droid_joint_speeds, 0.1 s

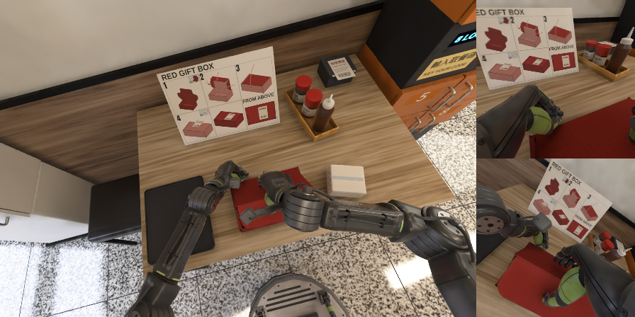R joints 68 14 -64 96 41 -94 70, 522 22 180, -8 14 -99, 100 -1 -8, 67, tips 14 5 125, 21 87 125, 4 87 125, -12 88 122, -27 90 109. L joints 61 28 -69 68 69 -37 43, 645 66 72, -2 -57 -82, -100 5 0, 0, tips 14 -43 123, 22 -51 126, 4 -51 125, -13 -51 122, -27 -53 110. Torso joints 389. Base. Camera 373 73 796, 43 0 -90, -23 -97 -11

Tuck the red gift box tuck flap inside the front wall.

[-0.14, 0.08, -0.17, 0.17, -0.42, 0.20, 0.12, 0.43, 0.006, -0.002, -0.014, 0.000, 0.000, 0.000, 0.000, 0.000, 0.000, 0.000, 0.000, 0.000, 0.000, 0.000, 0.000, 0.00, 0.00, 0.00, -0.01, 0.01, 0.00, -0.01, 1.00, 0.000, 0.000, 0.000, 0.000, 0.000, 0.000, 0.000, 0.000, 0.000, 0.000, 0.000, 0.000, 0.000, 0.000, 0.000, 0.000, 0.000, 0.000, 0.00]
